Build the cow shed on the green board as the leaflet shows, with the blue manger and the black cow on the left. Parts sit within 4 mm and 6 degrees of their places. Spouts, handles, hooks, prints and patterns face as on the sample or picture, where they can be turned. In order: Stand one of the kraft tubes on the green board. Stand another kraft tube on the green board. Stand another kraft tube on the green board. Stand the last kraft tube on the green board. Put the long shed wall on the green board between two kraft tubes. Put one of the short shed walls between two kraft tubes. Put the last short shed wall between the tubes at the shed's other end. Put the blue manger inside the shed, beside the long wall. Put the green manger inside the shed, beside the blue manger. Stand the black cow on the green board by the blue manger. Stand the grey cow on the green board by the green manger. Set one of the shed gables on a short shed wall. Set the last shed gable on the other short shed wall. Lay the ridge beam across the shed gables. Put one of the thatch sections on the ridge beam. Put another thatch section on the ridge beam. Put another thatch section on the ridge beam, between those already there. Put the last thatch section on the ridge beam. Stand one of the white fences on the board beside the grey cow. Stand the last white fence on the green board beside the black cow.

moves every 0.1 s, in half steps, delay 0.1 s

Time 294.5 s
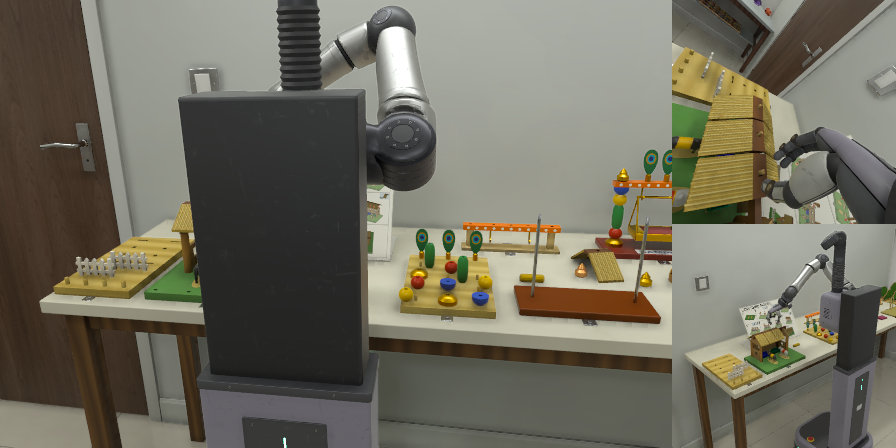C519 R448577548498600499446500584025t513520604i520558605m505558605r491534556e526495519

R535510491501550498500
R535510491500550497500
R533510493500548497500e483490489
R533510493500548497500e483494492
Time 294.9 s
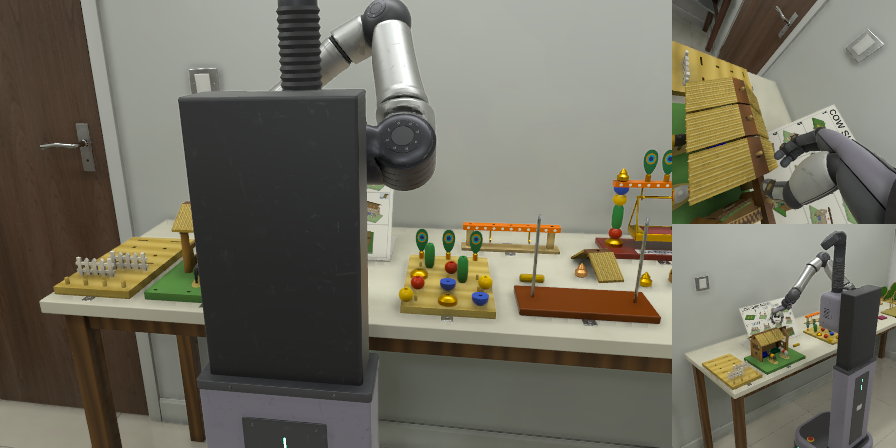C519 R454579547499600499472500596026t513520604i520559605m505559605r491534556e523492516

R533512493501548498500
R535512491501550498500
R535514491501550498500
R535516491500550500500
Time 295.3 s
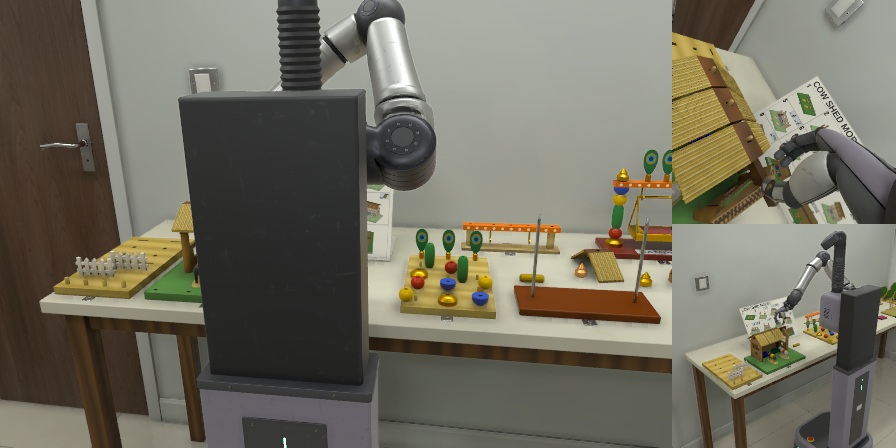C519 R460581546499600500501500600026t513520604i520559605m505559605r491534556e519491515

R533520493500548500500
R531530493501544498500
R526542495501536498500e470516512
R518550496500524497500
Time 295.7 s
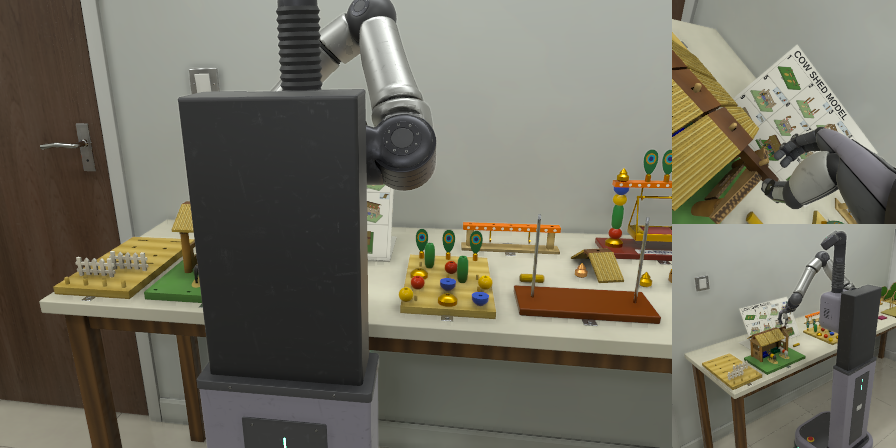C519 R465585545500600500527500596026t513520604i520559605m505559605r491534556e515492515

R510550497
R503536500500504500500
hold
hold
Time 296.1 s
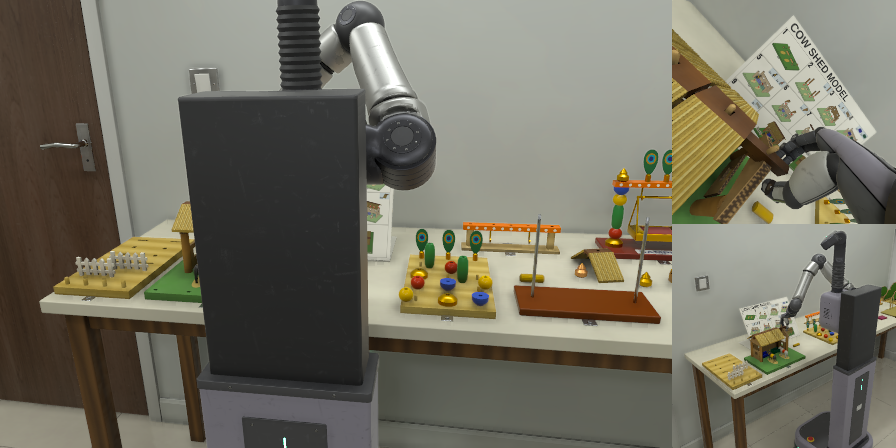C519 R467592545500600500535500594026t513520604i520559605m505559605r491534556e511495517

hold
hold
R496502499e502508507
R493504499e505514514
R490504500e506518518
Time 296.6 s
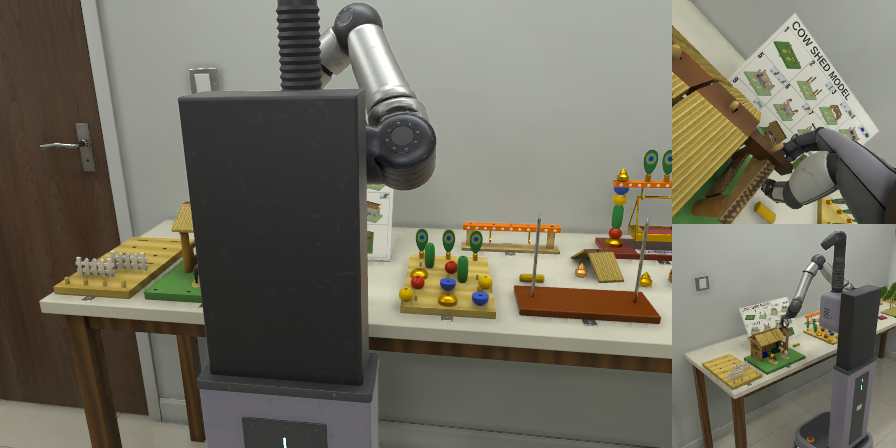C519 R466593544500600500535500594026t513520604i520559605m505559605r491534556e511496518

R492502501e506516518
R492500501
hold
R494500501
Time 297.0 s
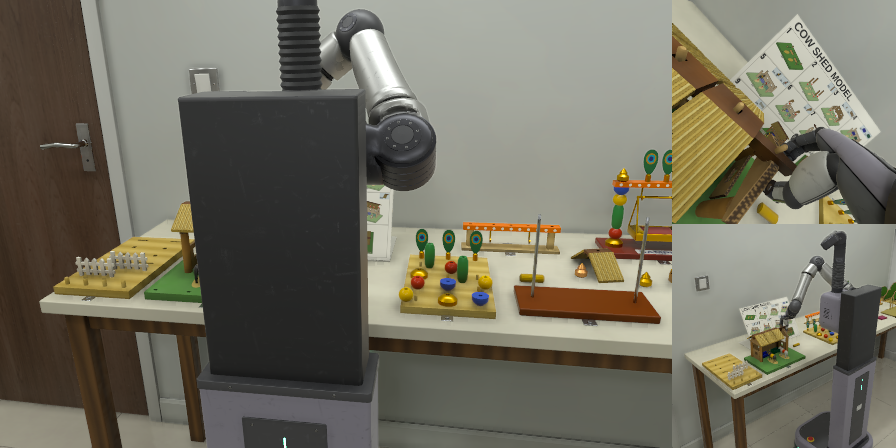C519 R465593545500600500535500594026t513520604i520559605m505559605r491534556e512498520

R494500501
hold
hold
hold
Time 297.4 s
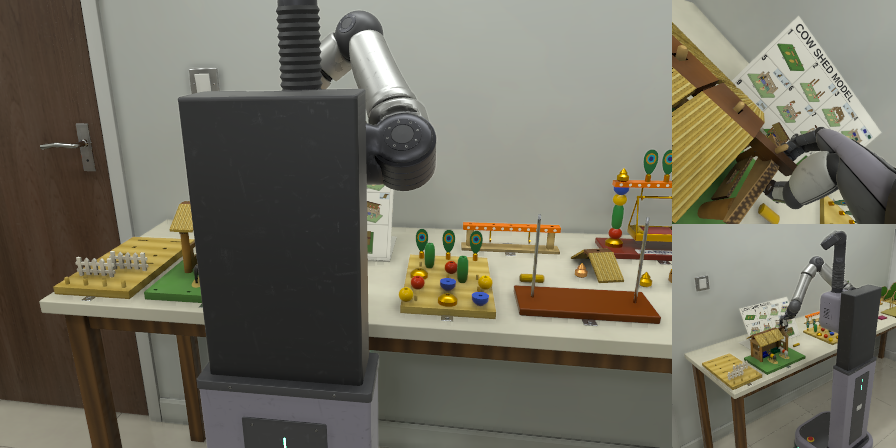C519 R464593545500600500535500594026t513520604i520559605m505559605r491534556e511498520

hold
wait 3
R503498500
R507496498
R510496497
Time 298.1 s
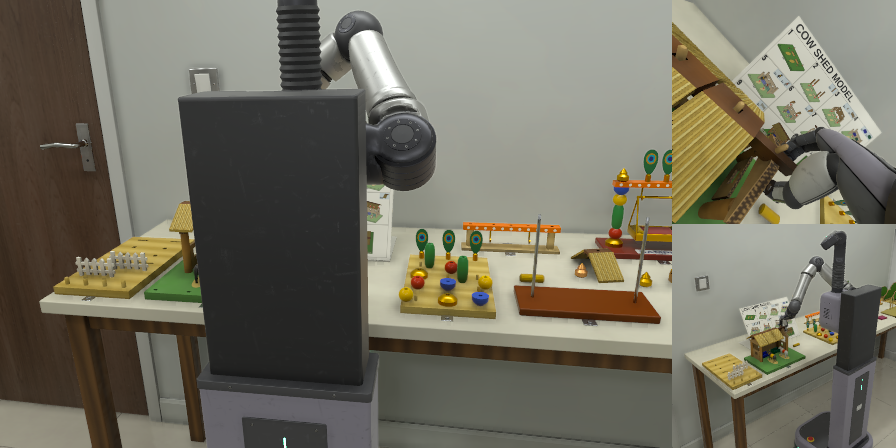C519 R465593545500600500535500594026t513520604i520559605m505559605r491534556e512498520

R510496497
hold
hold
hold
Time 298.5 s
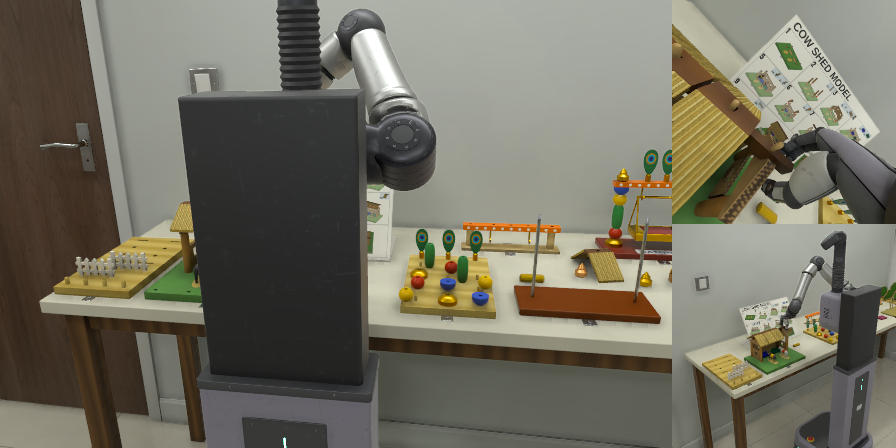C519 R466593545500600500535500594026t513520604i520559605m505559605r491534556e513497520

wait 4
R500476500
R500452500
R500428500e538472481
R501414498e546470477
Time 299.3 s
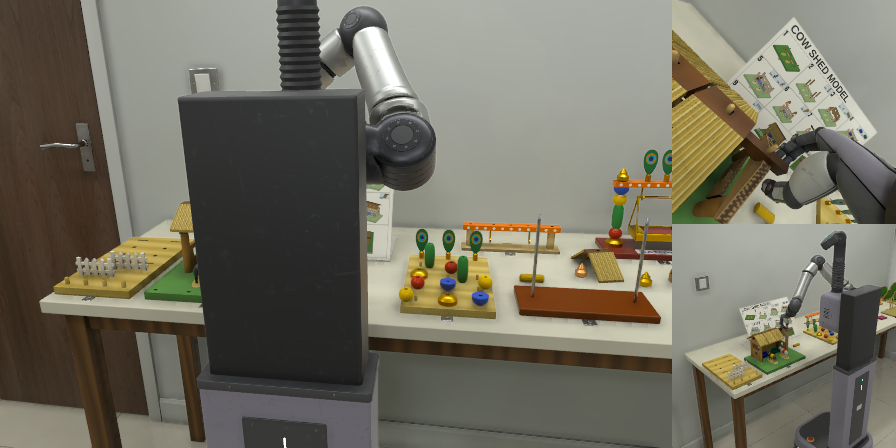C519 R466588545500600500535500594026t513520604i520559605m505559605r491534556e516494518

R506396505500502500500e555466472
R516386512500504500500t500495500i500505500m500505500e560466468
R544400532500512500500t500486500i500513500m500513500
R572426554498518499500t500480500i500519500m500520500
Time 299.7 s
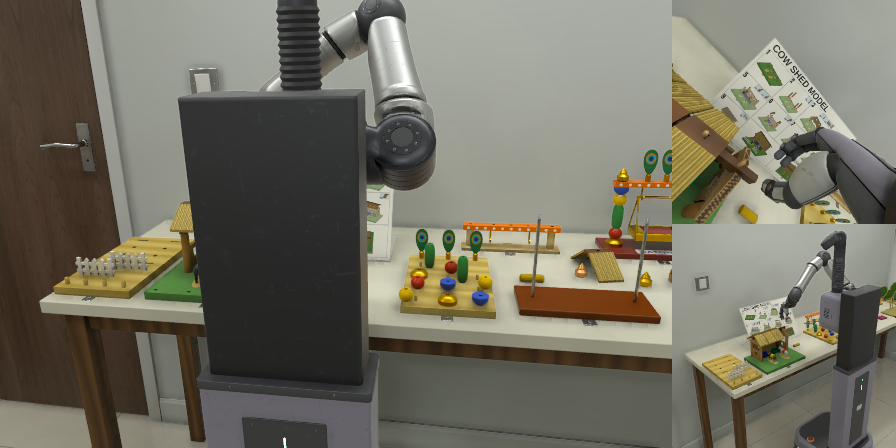C519 R468571546500600501536500593030t513518604i520561605m505561605r491534556e526489513

R596458572498524499500
R607480581500526500500i500509500m500509500e574510499
R612494580500528500500
R615500577500528500500
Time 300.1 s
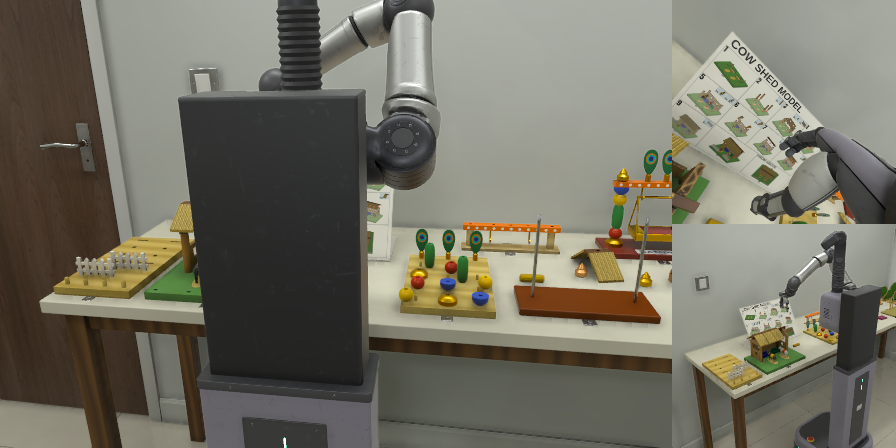C519 R483564557500600500548500588066t513500604i520579605m505579605r491534556e538489512

R618500569500528500500
R620500564500526500500e565518495
R625500557501526498500e565520492
R627500551501526498500e564522489
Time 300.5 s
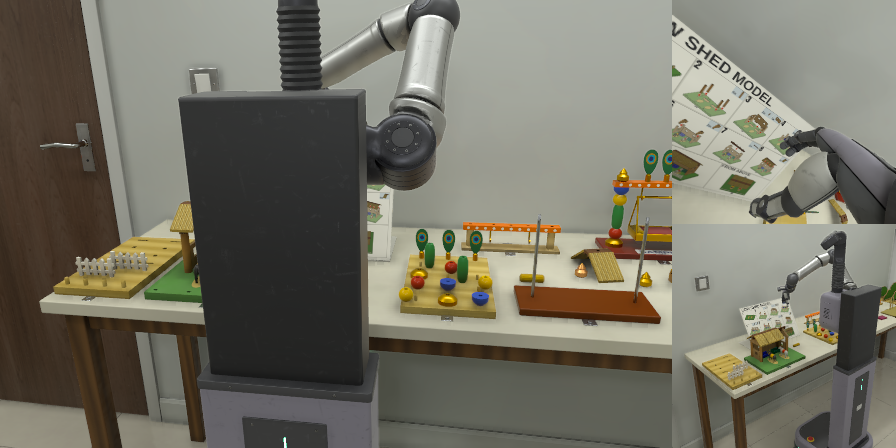C519 R503564569499600500561501579067t513500604i520579605m505579605r491534556e549492511

R631500544501526498500e561520484
R631500537500526500500e560520481
R635500529500526500500e558518477
R635500522500524500500e558520474
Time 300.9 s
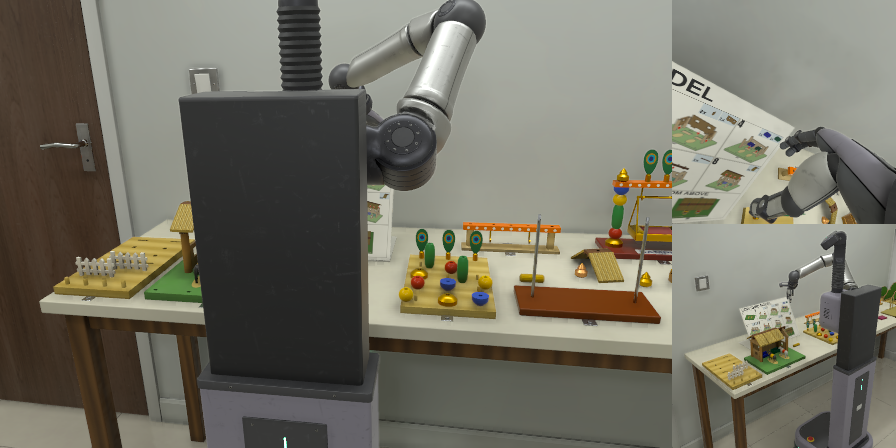C519 R525564577499600500572501569067t513500604i520579605m505579605r491534556e560496508

R636500515500524497500e556520470
R635498509500524497500e555522469
R636498502501524498500
R636498495501524498500
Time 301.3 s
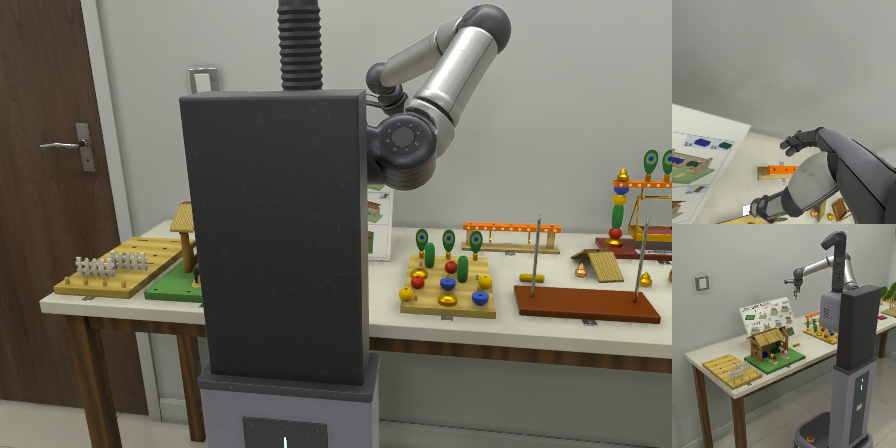C519 R548564580500600500581501558067t513500604i520579605m505579605r491534556e569499503

R637498487500524500500
R636500482498524499500e548526459
R634498475498524499500e549528457
R633500469500524497500e546530454
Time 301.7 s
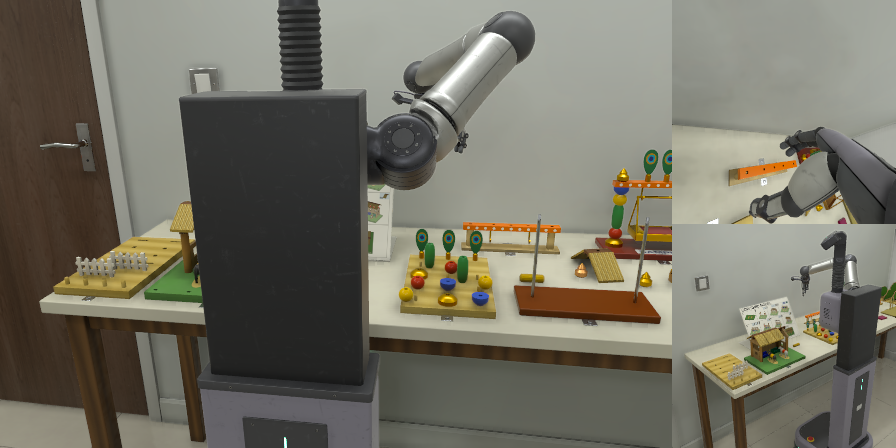C519 R571564578499600499589501546067t513500604i520579605m505579605r491534556e577503496

R631498462501522498500e543528452
R628498456501522498500e539528450
R626498449500522500500e539530447
R626498443498522499500e536532447
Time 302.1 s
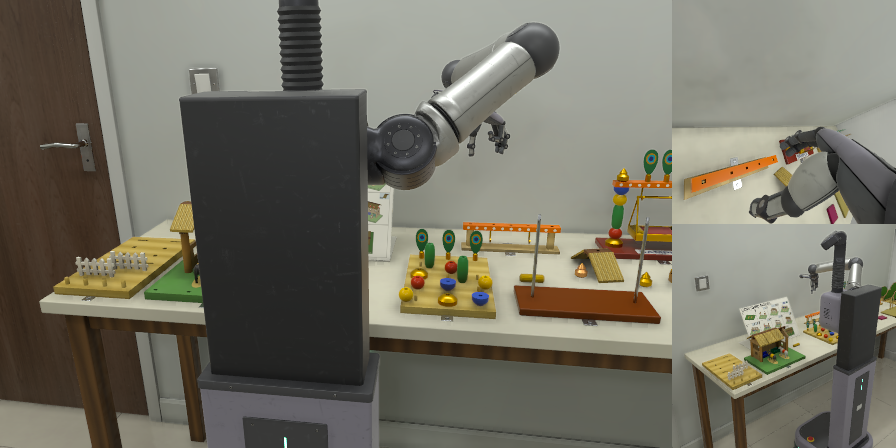C519 R594564571500600500594500534067t513500604i520579605m505579605r491534556e584508487

R620500437498522499500
R620500431498522499500
R615498427500522500500
R613498423501522498500
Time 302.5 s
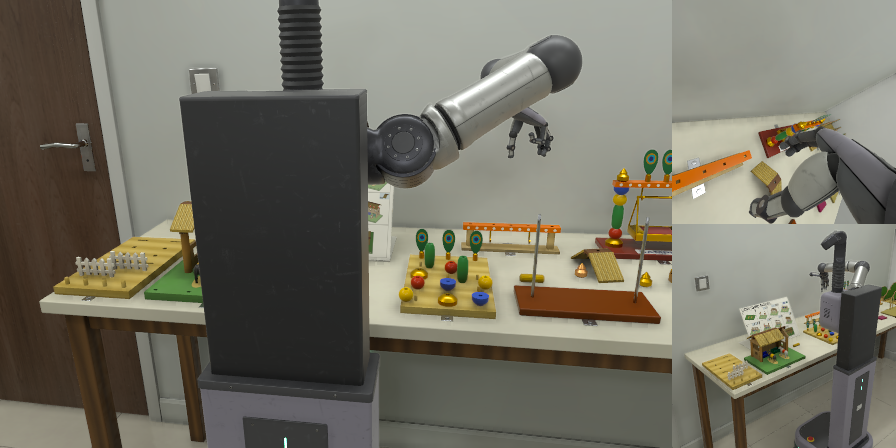C519 R615564561499600499598501522067t513500604i520579605m505579605r491534556e590513478

R612500422501520498500e526550447
R610506421498520499500e528570451
R605526424498518499500e529588459
R594552431498518499500e525596468
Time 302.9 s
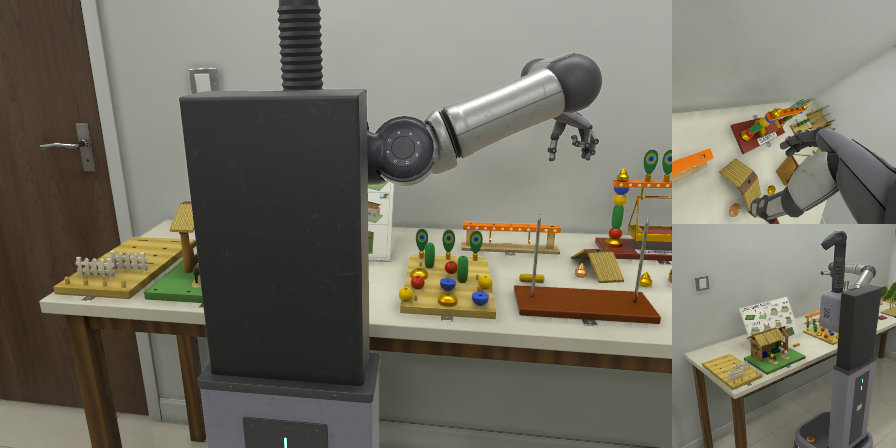C519 R634565548499600500599501511067t513500604i520579605m505579605r491534556e594524470

R572586447498514499500e518592476
R547610463498510499500
R523626480
R507632491
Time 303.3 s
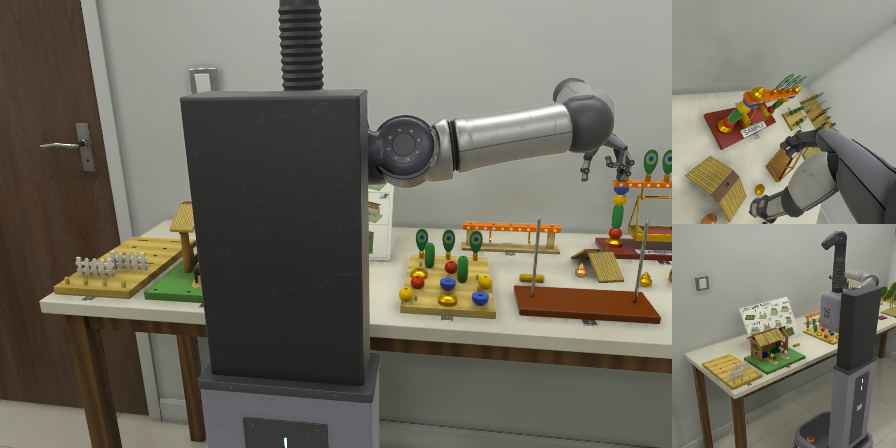C519 R646579539499600499600501503067t513500604i520579605m505579605r491534556e597536467

R500630497
R497622498
R496600499
R497572500
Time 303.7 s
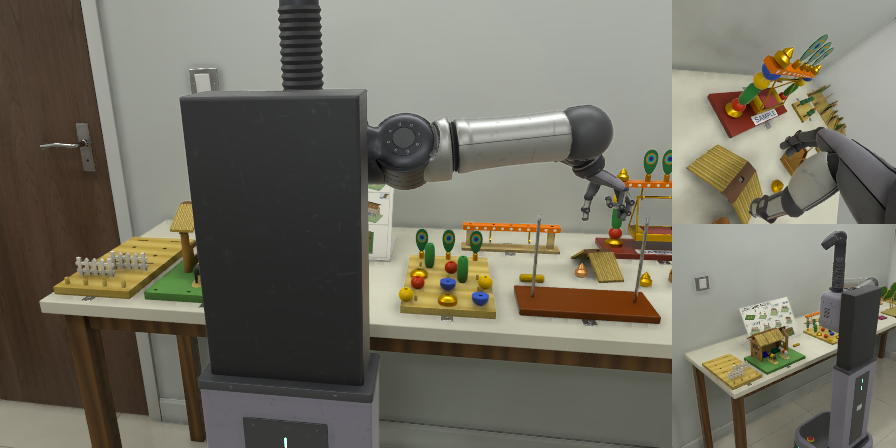C519 R646601539500600499600500503067t513500604i520579605m505579605r491534556e597537470

R497542500
hold
hold
hold
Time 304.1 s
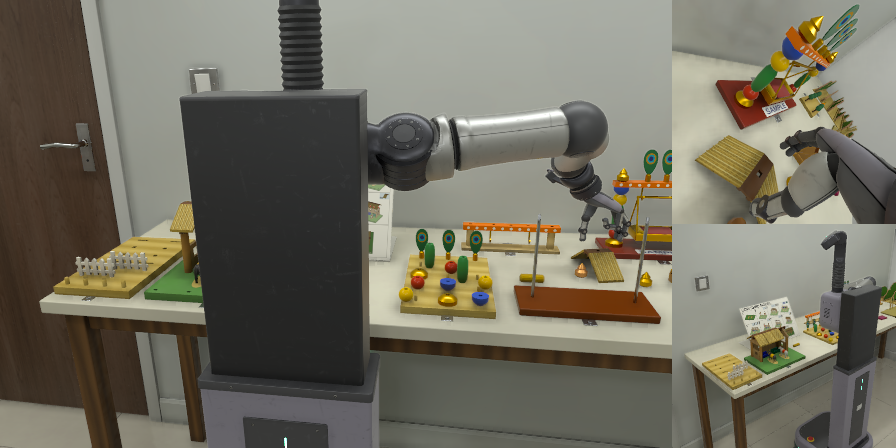C519 R646608539500600499600500502067t513500604i520579605m505579605r491534556e596537472

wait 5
R497496500
hold
hold
hold
R498518503503500500500
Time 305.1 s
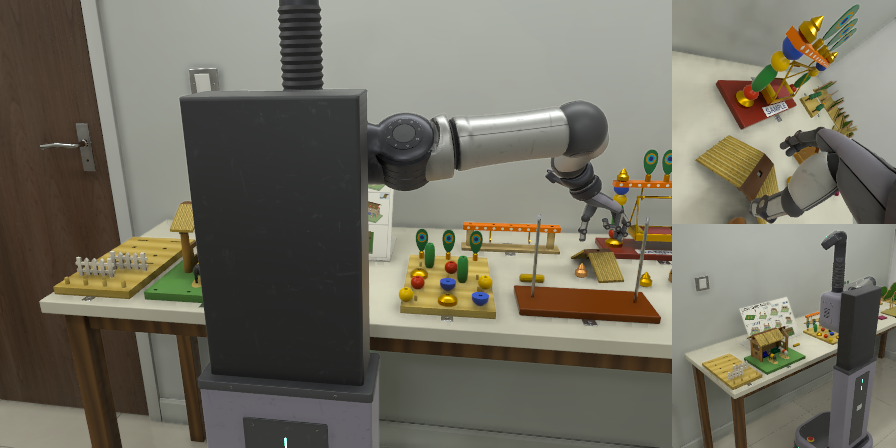C519 R646608539500600499600500503067t513500604i520579605m505579605r491534556e596536472

R496536505
R498546503
R499542502
R499526502
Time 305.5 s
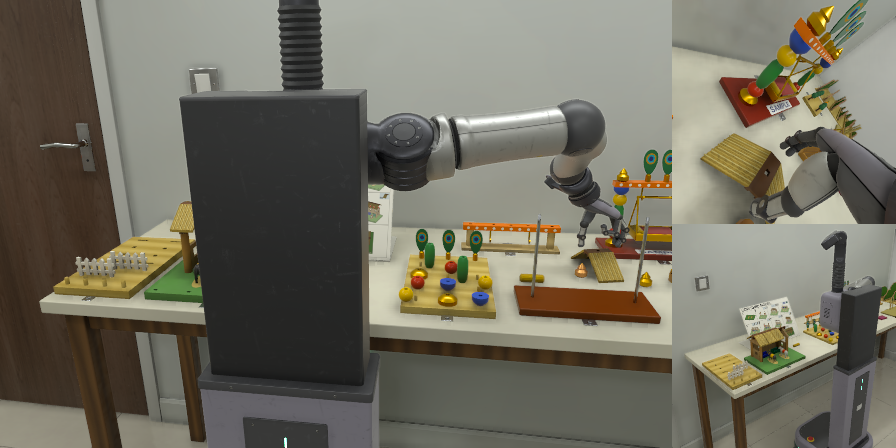C519 R646614539500600500600500503067t513500604i520579605m505579605r491534556e596536476

hold
R497502500
Rt500506500i500496500m500496500
Rt500507500i500495500m500495500
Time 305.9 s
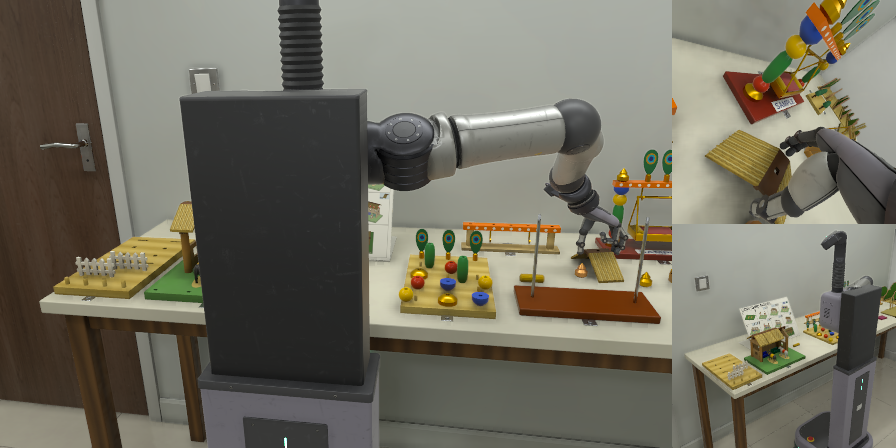C519 R646616540500600500600500502067t513500604i520579605m505579605r491534556e596536477

Rt500507500i500495500m500495500
Rt500506500i500495500m500495500
Rt500506500i500495500m500495500
Rt500501500i500495500m500495500
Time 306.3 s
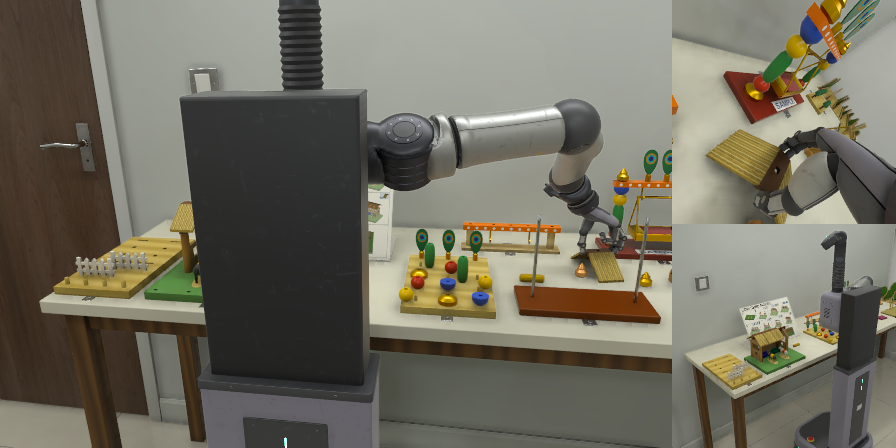C519 R646616540500600500600500503053t513507604i520573605m505573605r491534556e596536477

Rt500503500i500499500m500499500
Rt500508500i500498500m500498499r500500498
hold
Rt500509500i500497500m500497500r500500497
Rt500507500
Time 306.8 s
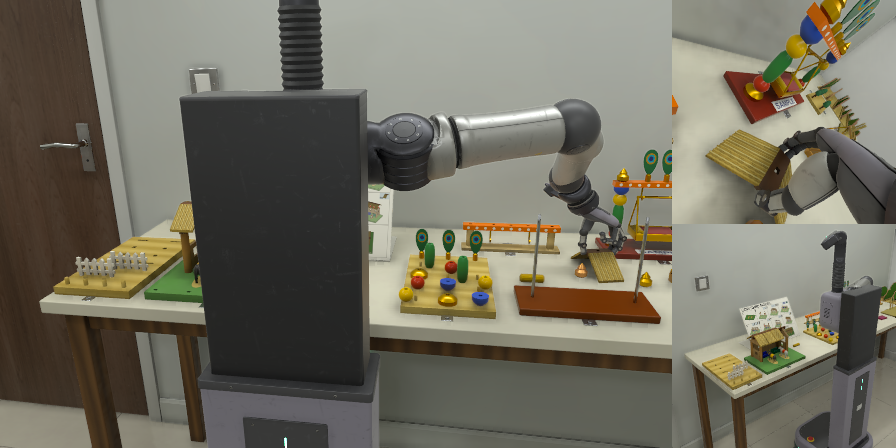C519 R646616540500600500600500503052t513508604i520572605m505573605r491534553e596536477

Rm500496500r500500498
Rt501507500r500500498
hold
Rr500500498
R498488499
R498468499
R498438499i499496500r500501499
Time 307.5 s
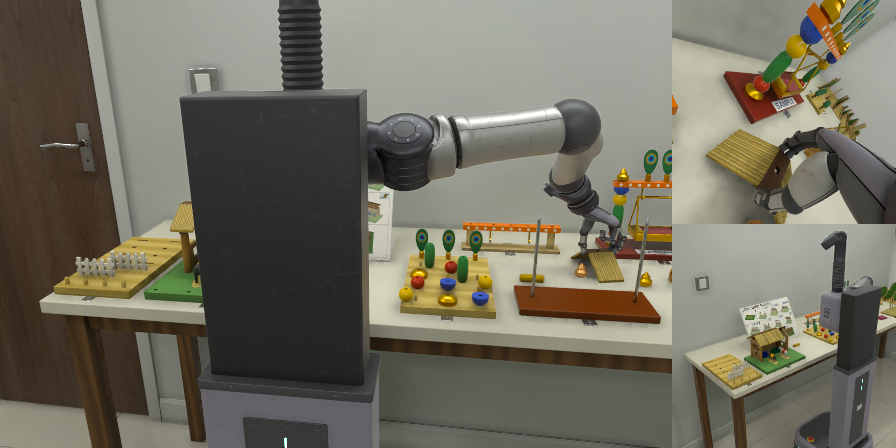C519 R646616540500600500600500503052t513508605i520572605m505573605r491534550e596536476

R497408500
R482390504
R460384512500502500500
R433392521500504500500
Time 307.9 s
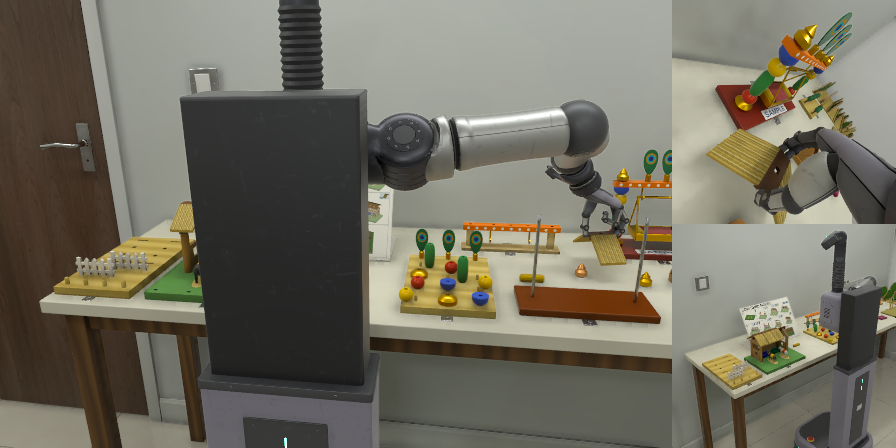C519 R645601540500600501600500502052t513508605i520572605m505572605r491535549e597536469

R411406530498506499500
R395422534498508499500
R386434535500508500500
R382440537500508500500
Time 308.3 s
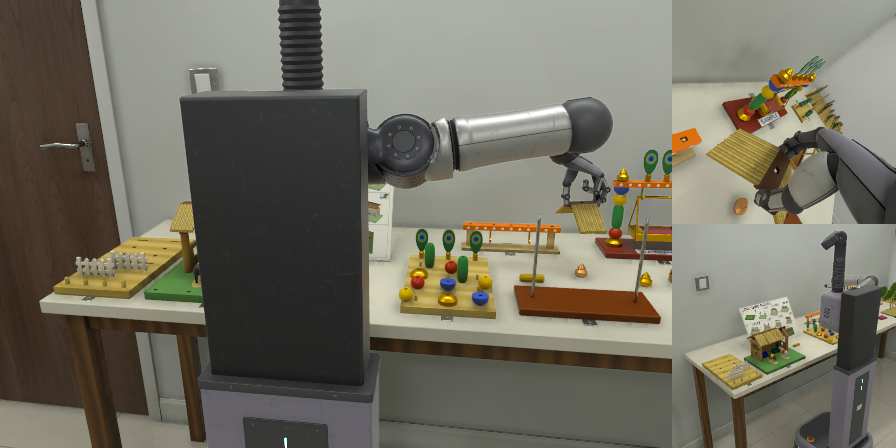C519 R631586545500600500600500499052t513508605i520572605m505572605r491535549e596531470

R379444538500508500500
R379446538499508502500e479440550
R378446539499508502500
R379446538499508502500
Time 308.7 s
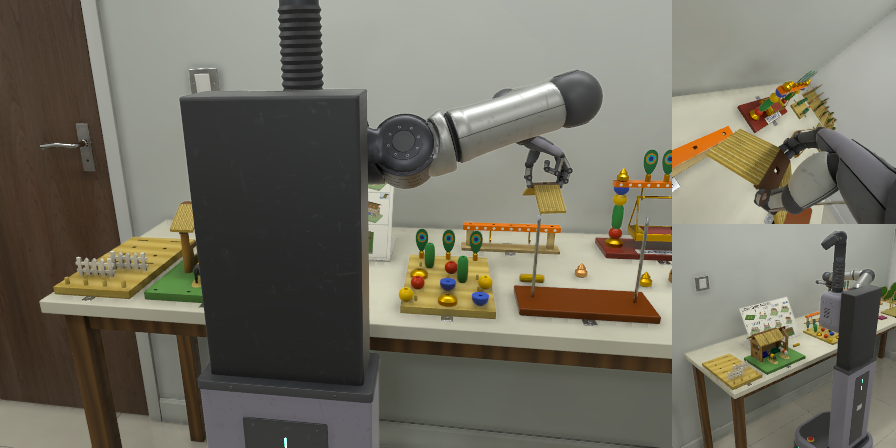C519 R611577551500600501600500494052t513508605i520572605m505572605r491535549e593521478

R379444538500508500500
R379444538500508500500
R378444539500508500500e452448564
R378446539
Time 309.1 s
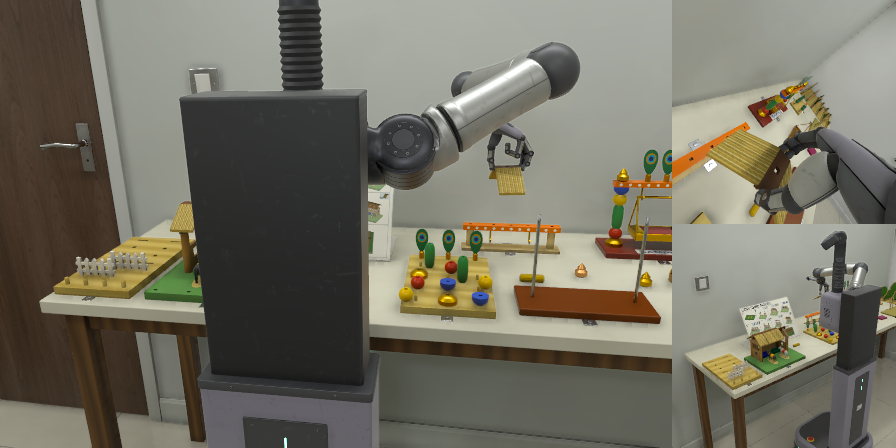C519 R591568558501600500599499489052t513508605i520572605m505572605r491535549e585510489

R380446541499506502500e435446564
R382446537499508502500e425440561
R386448535500508500500e414438555
R400454531502506501500e418446543
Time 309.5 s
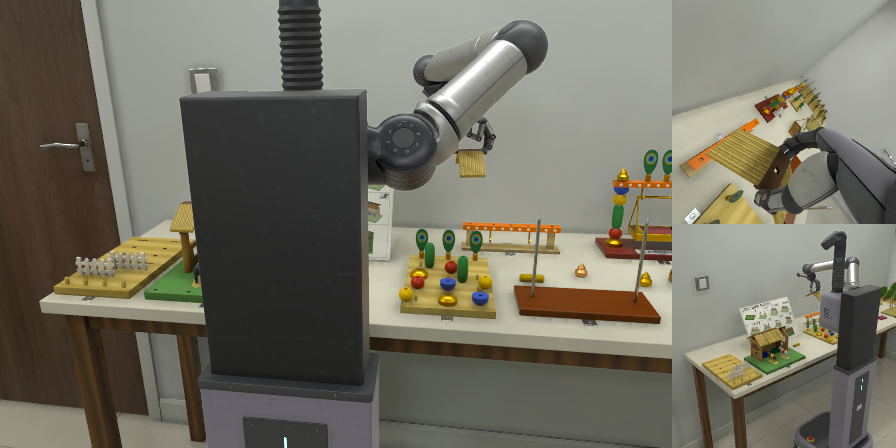C519 R571559564500600500599500485052t513508605i520572605m505572605r491535549e573501499

R420464524502504501500
R448474515502504501500
hold
R489494501t499507499i500496500
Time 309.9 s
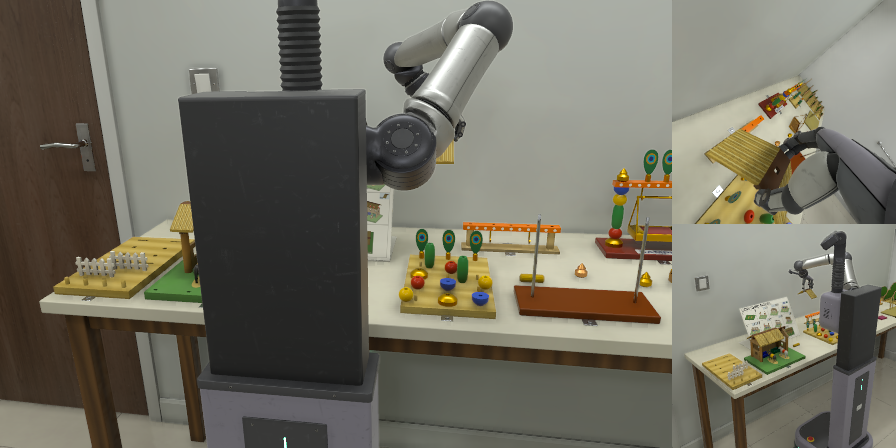C519 R559553568500600501598500482052t513508605i520572605m505572605r491535549e565496504

hold
R497498500
hold
hold
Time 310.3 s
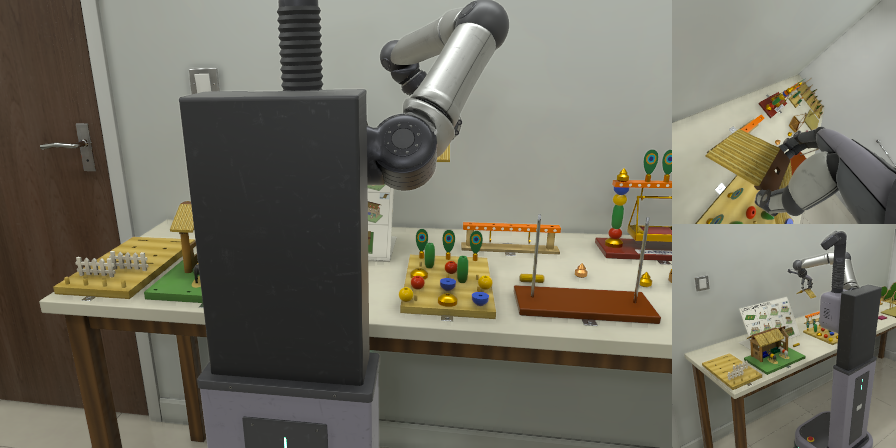C519 R558553569500600501598500482052t512508604i520572605m505572605r491535549e564496504

hold
hold
B498504500
B493511500
Rt501507500 B487518499
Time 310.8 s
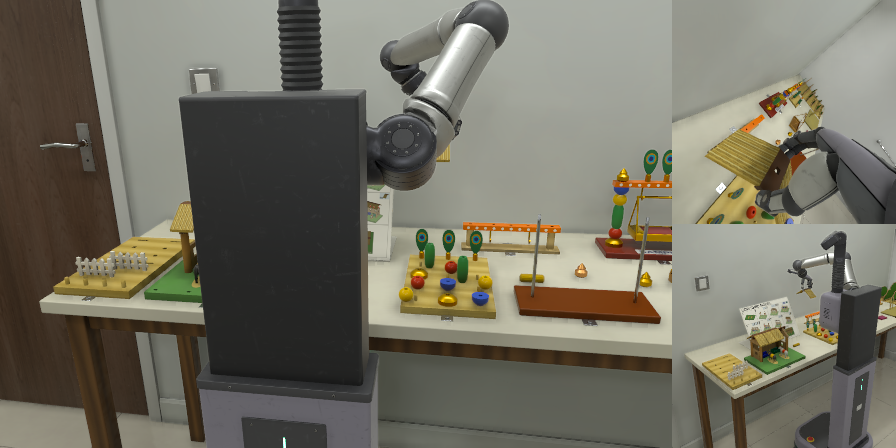C519 R557553568500600501598501482052t512508604i520572605m505572605r491535549e562496503

B482525499
B478533499
B474539499
B470544499
